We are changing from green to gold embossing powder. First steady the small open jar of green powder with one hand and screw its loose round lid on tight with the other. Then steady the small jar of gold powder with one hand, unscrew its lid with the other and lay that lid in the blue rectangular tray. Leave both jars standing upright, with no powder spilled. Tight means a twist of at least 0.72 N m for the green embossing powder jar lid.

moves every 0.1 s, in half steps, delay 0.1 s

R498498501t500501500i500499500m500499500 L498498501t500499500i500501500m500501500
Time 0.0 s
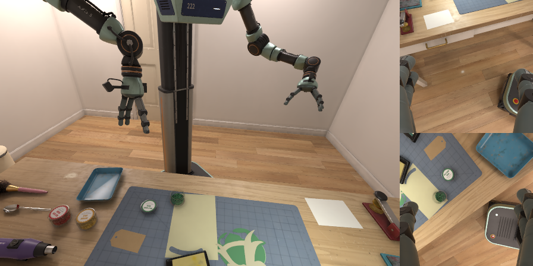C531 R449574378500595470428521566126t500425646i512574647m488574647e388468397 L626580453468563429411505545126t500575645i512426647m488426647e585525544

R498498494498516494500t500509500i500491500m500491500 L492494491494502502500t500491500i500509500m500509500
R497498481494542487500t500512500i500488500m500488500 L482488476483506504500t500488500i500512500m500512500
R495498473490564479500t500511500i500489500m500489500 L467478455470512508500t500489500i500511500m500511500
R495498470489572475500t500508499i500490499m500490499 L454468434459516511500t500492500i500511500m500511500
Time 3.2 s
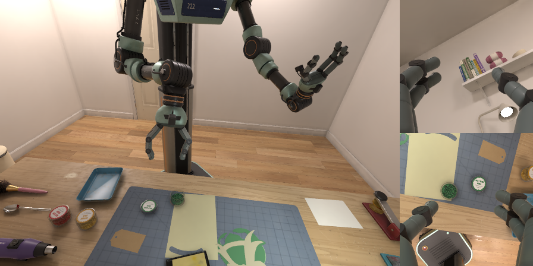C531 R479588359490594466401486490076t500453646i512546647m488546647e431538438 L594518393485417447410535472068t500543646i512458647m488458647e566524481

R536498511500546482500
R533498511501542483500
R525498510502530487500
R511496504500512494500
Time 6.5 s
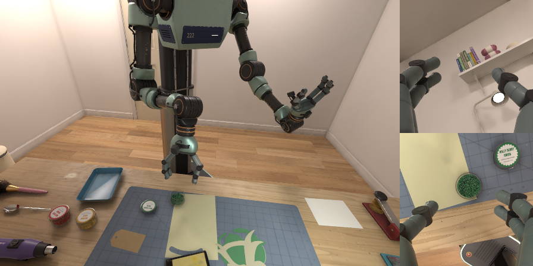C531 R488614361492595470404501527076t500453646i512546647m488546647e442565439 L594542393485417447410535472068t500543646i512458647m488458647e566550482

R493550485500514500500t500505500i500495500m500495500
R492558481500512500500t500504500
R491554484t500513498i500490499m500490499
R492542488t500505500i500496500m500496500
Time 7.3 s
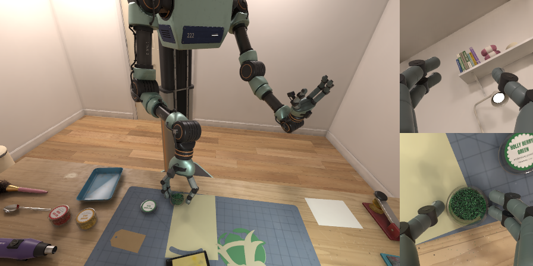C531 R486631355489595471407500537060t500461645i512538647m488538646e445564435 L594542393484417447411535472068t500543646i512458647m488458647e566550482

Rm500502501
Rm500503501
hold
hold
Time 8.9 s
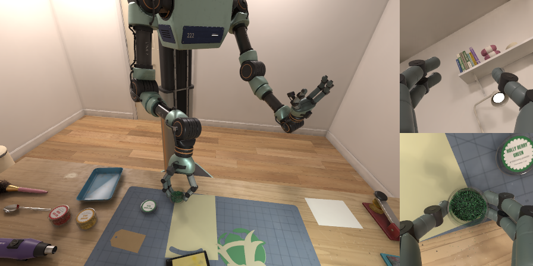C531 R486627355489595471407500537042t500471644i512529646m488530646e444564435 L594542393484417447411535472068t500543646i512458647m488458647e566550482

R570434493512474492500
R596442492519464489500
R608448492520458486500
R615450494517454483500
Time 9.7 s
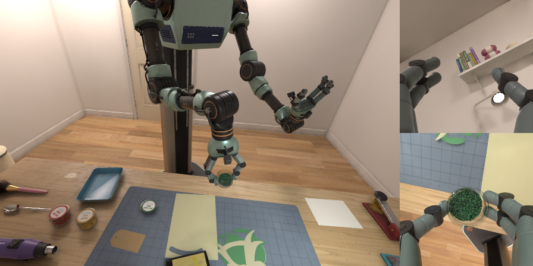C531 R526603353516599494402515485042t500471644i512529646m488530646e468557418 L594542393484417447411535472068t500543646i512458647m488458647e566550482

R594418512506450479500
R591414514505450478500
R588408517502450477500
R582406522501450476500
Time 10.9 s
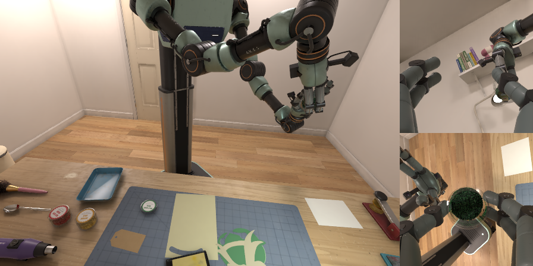C531 R580543370545581537493544411042t500471644i512529646m488530646e502524402 L594542393484417447411535472068t500543646i512458647m488458647e566550482

R546448576491454477500
R539482574492464481500
R531512561495478488500
R519532541500492494500
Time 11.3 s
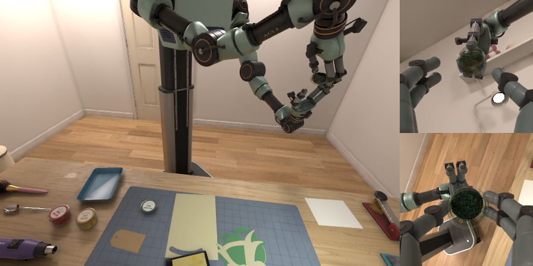C531 R590531385544577547532535412042t500471644i512529646m488530646e510518407 L594542393484417447411535472068t500543646i512458647m488458647e566550482

R508532525
R502522514
hold
R498502504
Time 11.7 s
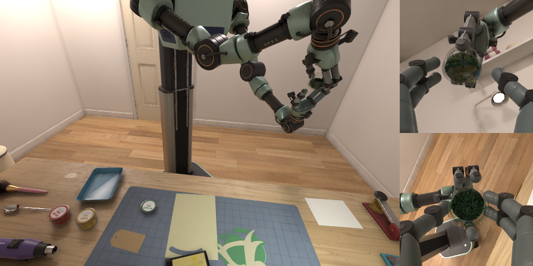C531 R593538392544575548536535413042t500471644i512529646m488530646e511522412 L594542393484417447411535472068t500543646i512458647m488458647e566550482

hold
hold
hold
hold
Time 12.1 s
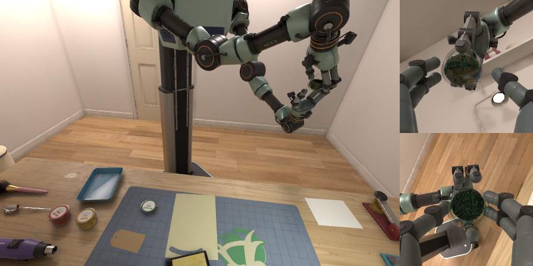C531 R593538392545575548536535413042t500471644i512529646m488530646e511522412 L594542393484417447411535472068t500543646i512458647m488458647e566550482

R496496501
R494496502
hold
hold
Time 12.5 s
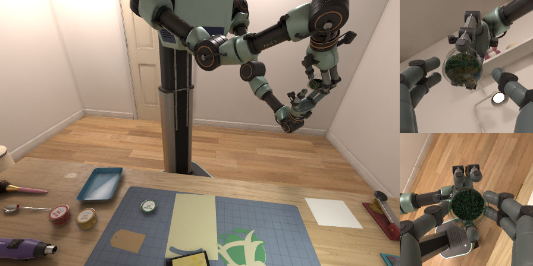C531 R593538392545575548536535413042t500471644i512529646m488530646e511522412 L594542393484417447411535472068t500543646i512458647m488458647e566550482

hold
Lt500495500i500505500m500505500
Lt500491500i500509500m500509500
Lt500488500i500512500m500512500
Lt500488500i500512500m500512500
Lt500488500i500499500m500512500
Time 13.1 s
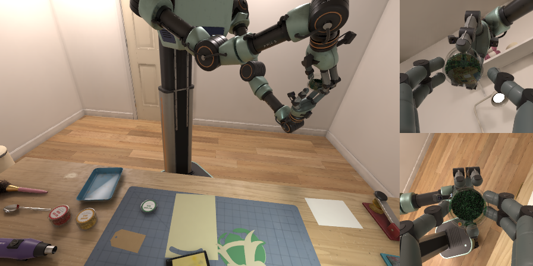C531 R593538392544575548536535413042t500471644i512529646m488530646e511522412 L594542393484417447411535472053t500535646i512464647m488465647e566550482

R498496501 Lt500495499i500505499m500504499
Lt500485494i500515496m500513496
Lt500474489i500526493m500523492
R498496501500500500500 Lt500472488i500527492m500525492
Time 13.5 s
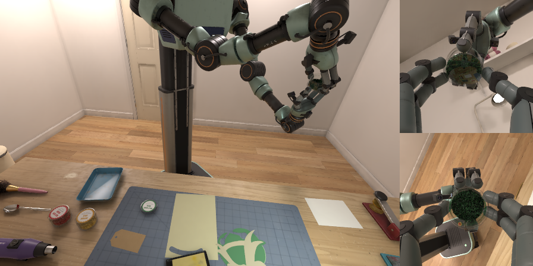C531 R593538392544575548535535413042t500471644i512529646m488530646e511522412 L594542393484417447411535472044t500529645i512466647m488469647e566550482

R498496501 Lt500470487i500528492m500527491
hold
hold
hold
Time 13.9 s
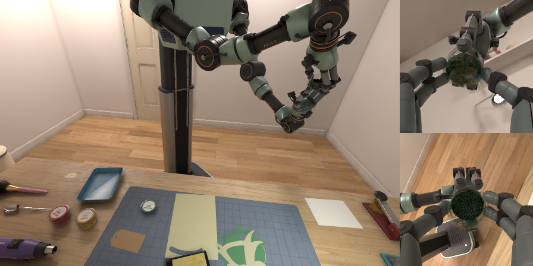C531 R593538392544575549535535413042t500471644i512529646m488530646e511522412 L594542393484417447411535472042t500527644i512467647m488470646e566550482

hold
hold
Rt500527490i500478494m500477494
Rt500514496i500489497m500488497
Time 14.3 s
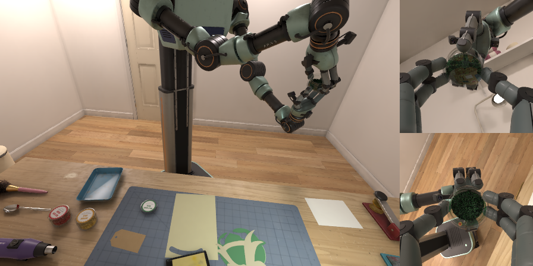C531 R593538392544575549535535413042t500471644i512529646m488530646e511522412 L594542393484417447411535472041t500527644i512467647m488470646e566550482

Rt500498500i500502500m500501500
Rt500492501i500507500m500506500
Rt500492501i500507500m500506500
Rt500493501m500506500
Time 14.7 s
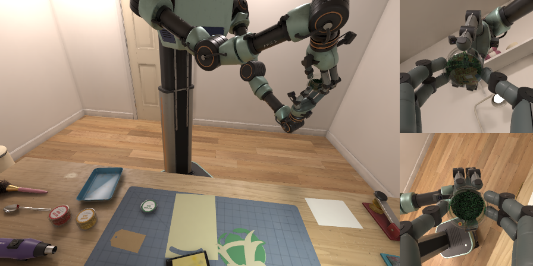C531 R593538392544575549535535413047t500468645i512532646m488532646e511522412 L594542393484417447411535472041t500527644i512467647m488470646e566550482

Rt500498500i500502500m500502500
hold
R495490497t500492500i500509500m500508500
R491474489
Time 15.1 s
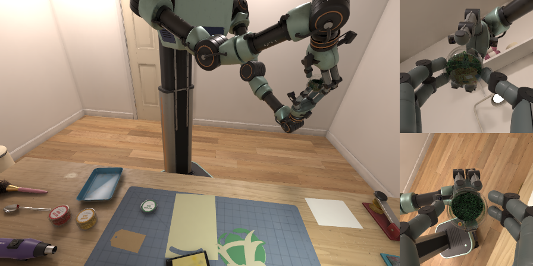C531 R593538392544575548535535413057t500462645i512536646m488537646e511522412 L594542393484417447411535472041t500527644i512467647m488470646e566550482

R481462472495496497500
R467458446489492493500i500503500
R452480425482490491500
R441520416477488491500
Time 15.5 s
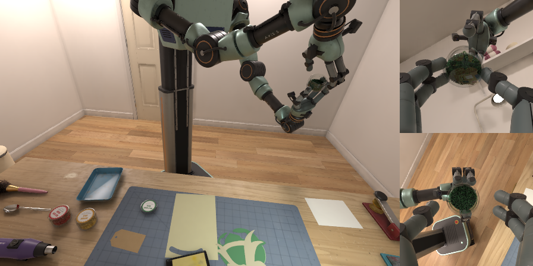C531 R590531385545576547539531413073t500454645i512544646m488544646e509518407 L594542393484417447411535472041t500527644i512467647m488470646e566550482

R438548424465492496500
R442558441451502505500
R449556459442510512500
R451558471441514517500
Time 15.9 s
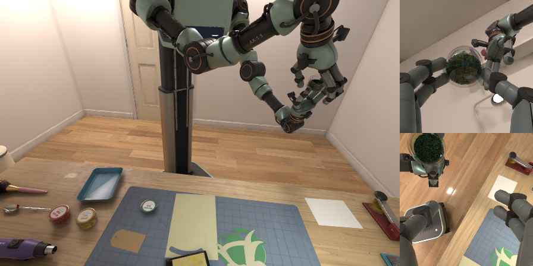C531 R578538369545583532544511411073t500454645i512545646m488545646e502525404 L594542393484417447411535472041t500527644i512467647m488470646e566550482

R444564469447514518500
R432574463456506516500
R422580461465496517500
R414584460472490519500
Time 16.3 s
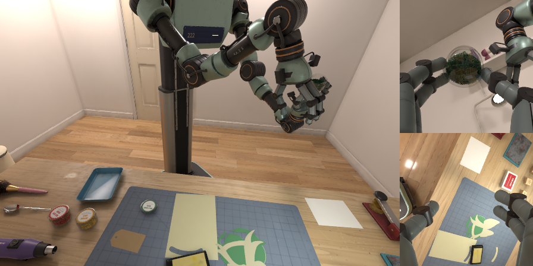C531 R564554359535593489538476411074t500454645i512545646m488545646e499540417 L594542394484417447411535472041t500527644i512467647m488470646e566550482

R411580466477484519500
R406580470482478518500
R404574474486474514500
R400570478489470515500
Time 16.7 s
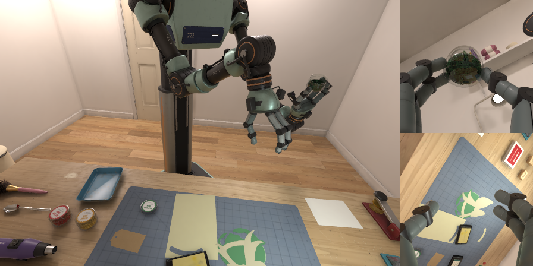C531 R545572350524594476552466422074t500454645i512545646m488545646e485551421 L594542393484417447411535472041t500527644i512467647m488470646e566550482

R394568480490468516500
R392562484490466519500
R387550488490462519500
R383536492490458519500
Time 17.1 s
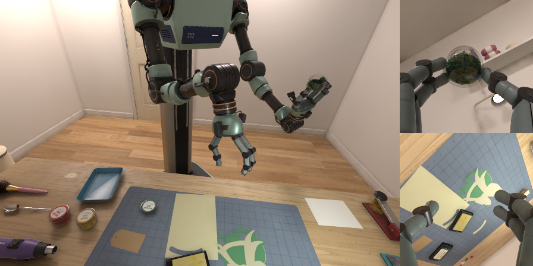C531 R522588345518595473574469440074t500454645i512545646m488545646e464559420 L594542393484417447411535472041t500527644i512467647m488470646e566550482

R380528495491454521500
R377526500494452524500
R376530503503452521500
R382536503517454517500
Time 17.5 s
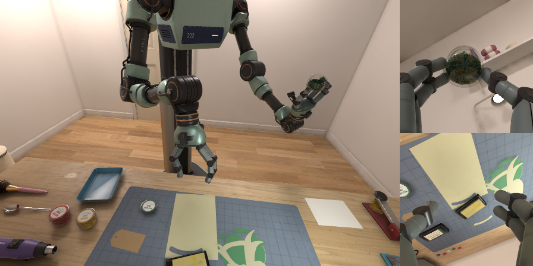C531 R495595344512595473594480471074t500454645i512545646m488545646e437558418 L594542393484417447411535472041t500527644i512467647m488470646e566550482

R386544505529460515500
R397548506533472514500
R417552508526482515500
R442552510513488512500
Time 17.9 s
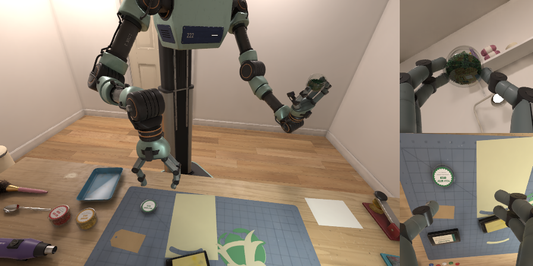C531 R470605345506600493600494498074t500454645i512545646m488545646e418549411 L594542393484417447411535472041t500527644i512467647m488470646e566550482

R468546509505496509500
R487536506501502504500
R498522504
hold
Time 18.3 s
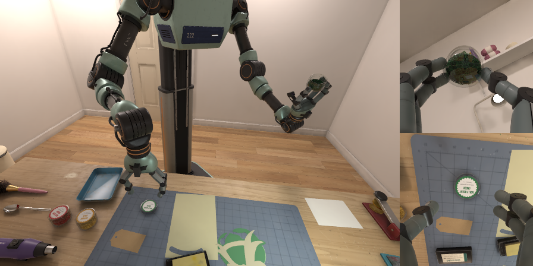C531 R462615346500600500600500502074t500454645i512545646m488545646e418549412 L594542393484417447411535472041t500527644i512467647m488470646e566550482

hold
hold
R500498503
R500512503500504500500t500501500i500499500m500499500
R500534503500508500500t500510499i500492500m500493500
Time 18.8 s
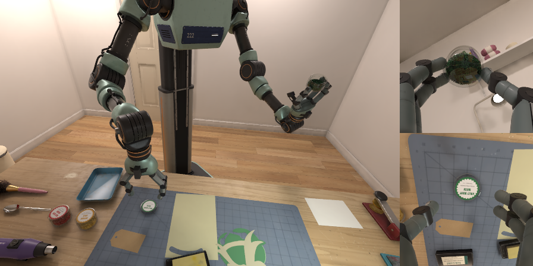C531 R462617346500600500600500502074t500454645i512545646m488545646e418550412 L594542393484417447411535472041t500527644i512467647m488470646e566550482

R501550504499510498500t500503500i500496500m500496500
R500556503499510498500t500509500i500493500m500492500
R500550503500510500500t500499500i500500501m500499500
R501534504498506501500t500499500
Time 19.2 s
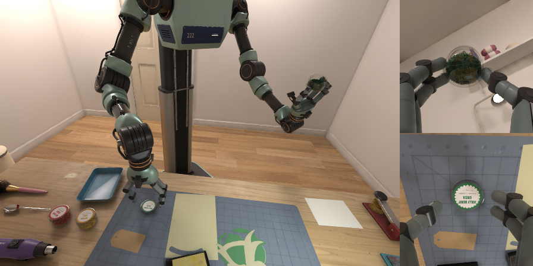C531 R462627346501600500600499495063t500460645i512540646m488540646e423553414 L594542393484417447411535472041t500527644i512467647m488470646e566550482

R500520506498504501500i500502500m500502500
hold
hold
hold
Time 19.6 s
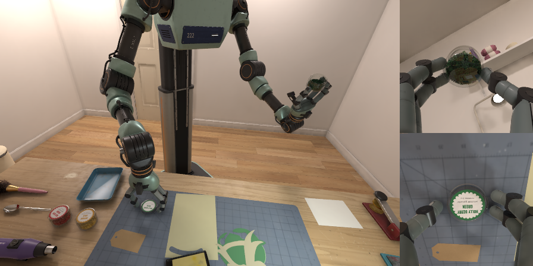C531 R462632347500600500600500491063t500459645i512540647m488539646e425554415 L594542393484417447411535472041t500527644i512467647m488470646e566550482

hold
hold
R501498502i500499500
hold
hold
R501498502
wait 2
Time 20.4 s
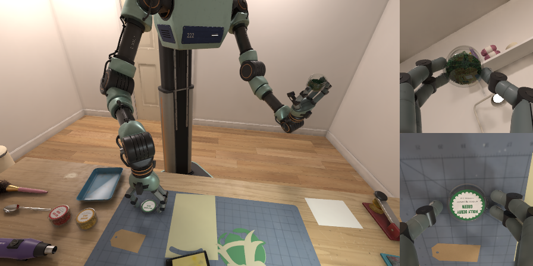C531 R462632346500600500600500491063t500459645i512540646m488540646e426554415 L594542393484417447411535472041t500527644i512467647m488470646e566550482

hold
R500502503
R500506503
R500498503m500501501
Ri500501501
hold
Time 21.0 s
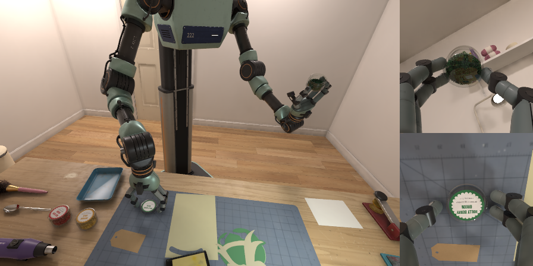C531 R462632347500600500600500491064t500459645i512539646m488540646e426554415 L594542393484417447411535472041t500527644i512467647m488470646e566550482

hold
hold
hold
R497500503t500501500i500500499
Rt500505500i500497499m500497499
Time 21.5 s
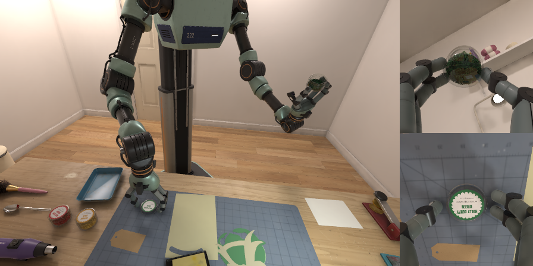C531 R462632347500600500600500491064t500459645i512540647m488540647e426554415 L594542393484417447411535472041t500527644i512467647m488470646e566550482

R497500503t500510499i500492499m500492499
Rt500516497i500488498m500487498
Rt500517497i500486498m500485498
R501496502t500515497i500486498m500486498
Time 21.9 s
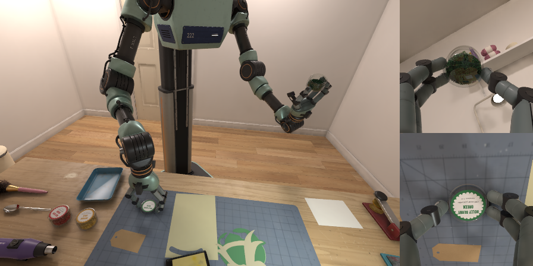C531 R461633347500600500600500491050t500468644i512534646m488534646e425554415 L594542393484417447411535472041t500527644i512467647m488470646e566550482

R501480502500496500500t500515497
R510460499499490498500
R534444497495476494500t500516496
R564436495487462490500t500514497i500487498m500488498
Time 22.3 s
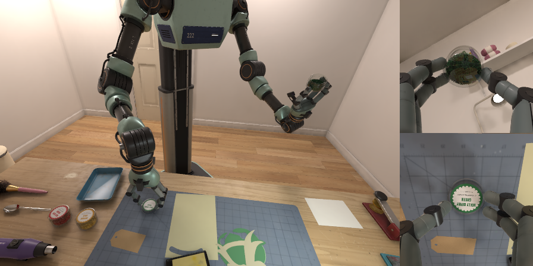C531 R463627346501600499600499497032t500477643i512526645m488526645e424553415 L594542393484417447411535472041t500527644i512467647m488470646e566550482

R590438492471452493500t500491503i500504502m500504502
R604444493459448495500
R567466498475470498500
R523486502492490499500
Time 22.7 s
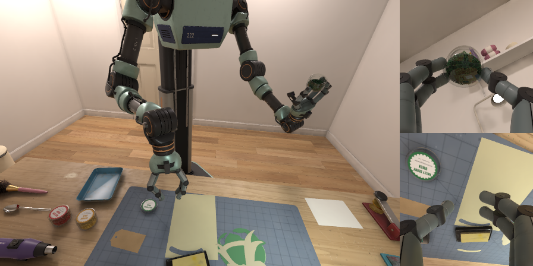C531 R483615344509598480595498532036t500473645i512526646m488526646e428557418 L594542393484417447411535472041t500527644i512467647m488470646e566550482

hold
hold
R483508504504502502500t500494500i500507500m500507500
R464518507511504504500t500488500i500513500m500513500
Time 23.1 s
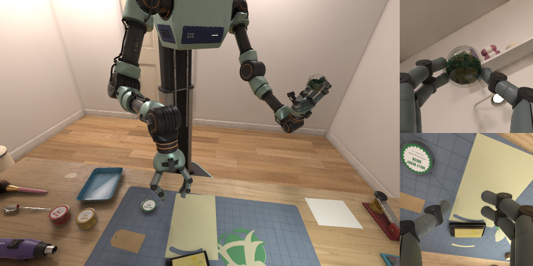C531 R483615344509597479594498533040t500471645i512528646m488528646e430557420 L594542393484417447411535472041t500527644i512467647m488470646e566550482

R441526508516506507500
R424534510521510509500i500507500m500507500
R420536511522512507500
R431532509519512507500
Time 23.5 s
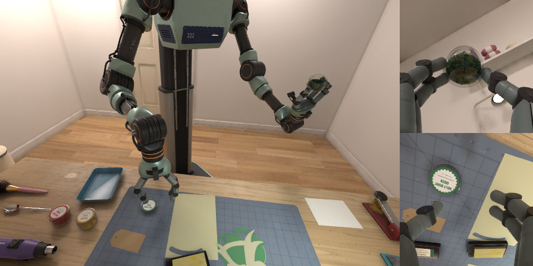C531 R469622346503600492596499527063t500460645i512539646m488539647e424554417 L594542393484417447411535472041t500527644i512467647m488470646e566550482

R457536508512512505500
R483540504506510500500
R495534504503508500500
R500522503
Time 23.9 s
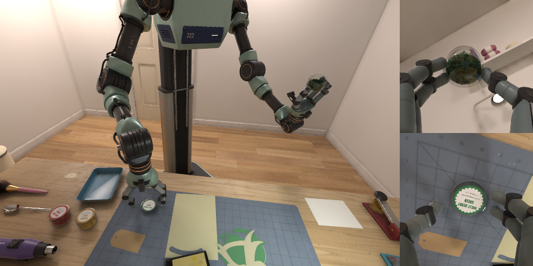C531 R461631347501600501598499519063t500459645i512540646m488539647e423553415 L594542393484417447411535472041t500527644i512467647m488470646e566550482

R503510503498502501500
hold
hold
hold
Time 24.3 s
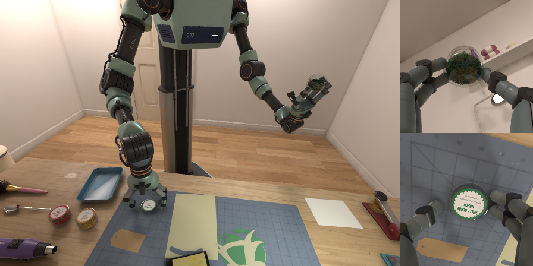C531 R461632347500600500598500518063t500459645i512539646m488539646e425554415 L594542393484417447411535472041t500527644i512467647m488470646e566550482

hold
R501500504t500507500i500495500m500495500
Rt500513499i500490499m500490499
Rt500518497i500486498m500486498
Rt500517497i500486498m500486498
Rt500516497i500487498m500487498
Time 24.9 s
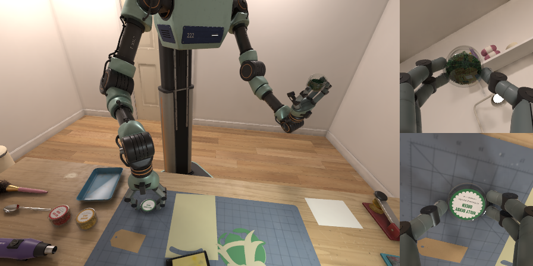C531 R461633347500600500598500518050t500467645i512533646m488533646e425554415 L594542393484417447411535472041t500527644i512467647m488470646e566550482

Ri500487498m500487498
hold
R500496503500498500500t500516496
R503482503499496498500
R508462501499490498500
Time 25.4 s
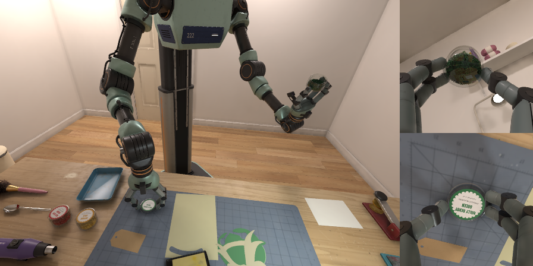C531 R462632347500600500598500519048t500467645i512532646m488532646e425554415 L594542393484417447411535472041t500527644i512467647m488470646e566550482

R534444497495478494500
R564436492487466490500
R589438493472458492500
R605442494461454494500
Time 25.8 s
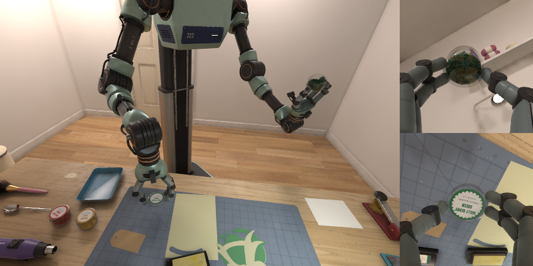C531 R471621345505600493593498538048t500467645i512532646m488532646e424554415 L594542393484417447411535472041t500527644i512467647m488470646e566550482

R614448495463460497500
R615456496473468499500
R621458497483470499500
R616460498493472498500
